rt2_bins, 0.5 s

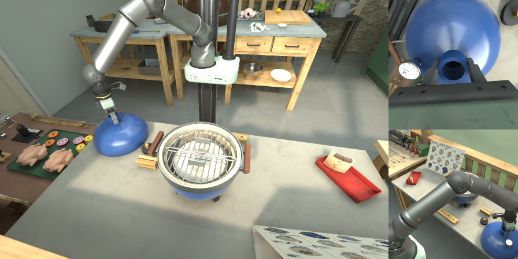R 568 -320 122, 0 1 -100, 70 72 0, 54. Base. Camera 1109 236 644, -70 -21 -68, -25 97 -4

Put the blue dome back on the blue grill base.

0 128 128 158 128 128 128 153 128 128 128
